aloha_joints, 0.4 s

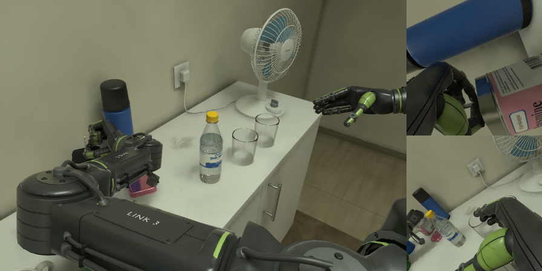R joints 122 43 -142 98 -137 -26 -45, 527 -74 235, -21 90 -37, 98 22 -1, 93, tips 15 -7 125, 21 101 126, 4 100 125, -13 101 122, -28 99 105. L joints 86 60 -108 85 1 -68 35, 602 555 128, 14 95 -28, -99 11 -10, 0, tips 19 -36 106, 20 -53 108, 7 -44 68, -10 -41 61, -22 -40 55. Torso joints 379. Camera -72 346 585, 83 -13 -55, -15 -99 2
[1.495, 1.043, -1.889, 1.480, 0.015, -1.187, 0.610, 0.00, 0.019, -0.036, 0.106, 0.020, -0.053, 0.108, 0.007, -0.044, 0.068, -0.010, -0.041, 0.061, -0.022, -0.040, 0.055, 2.136, 0.755, -2.472, 1.718, -2.384, -0.449, -0.790, 0.97, 0.015, -0.007, 0.125, 0.021, 0.101, 0.126, 0.004, 0.100, 0.125, -0.013, 0.101, 0.122, -0.028, 0.099, 0.105, 0.379]

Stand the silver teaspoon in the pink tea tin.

[1.490, 1.042, -1.889, 1.479, 0.011, -1.188, 0.614, 0.00, 0.019, -0.038, 0.106, 0.020, -0.048, 0.106, 0.007, -0.044, 0.068, -0.010, -0.041, 0.061, -0.021, -0.040, 0.055, 2.136, 0.755, -2.473, 1.718, -2.384, -0.450, -0.790, 0.97, 0.015, -0.007, 0.125, 0.021, 0.101, 0.126, 0.004, 0.100, 0.126, -0.013, 0.101, 0.122, -0.028, 0.101, 0.104, 0.379]
